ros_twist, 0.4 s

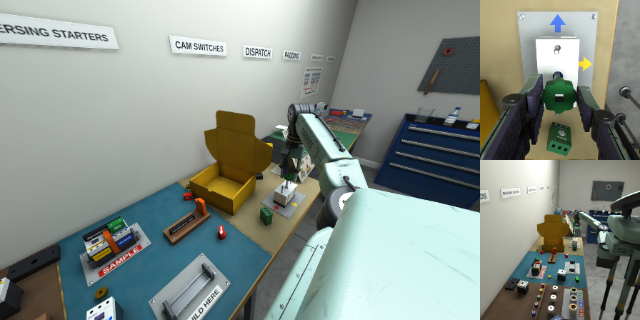R 422 -614 142, 0 0 -100, -100 1 0, 34. Base. Camera 215 -68 525, 57 -65 -50, -75 -66 0

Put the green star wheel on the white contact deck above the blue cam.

twist: {linear: {x: 0.006, y: 0.001, z: -0.026}, angular: {x: 0.00, y: 0.00, z: 0.00}}
gripper: {position: 0.031}
cmd_vel: {linear: {x: 0.000, y: 0.000}, angular: {z: 0.000}}
